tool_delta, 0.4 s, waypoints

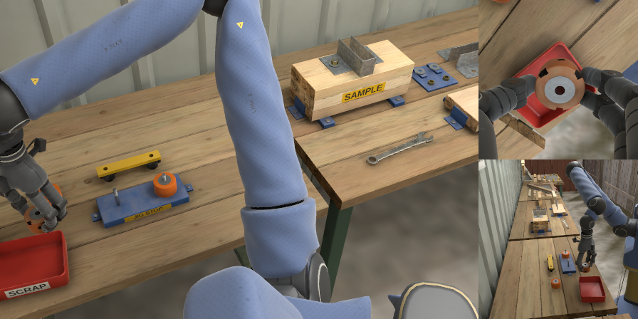R -430 888 719, 1 100 1, 91 -1 -42, 48, tips 0 -36 176, 15 35 177, -15 35 178. Base. Camera 1035, 0 71 71, 100 0 0

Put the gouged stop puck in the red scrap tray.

R440478538500498462486t500520494i500485496m500484496 B500500500
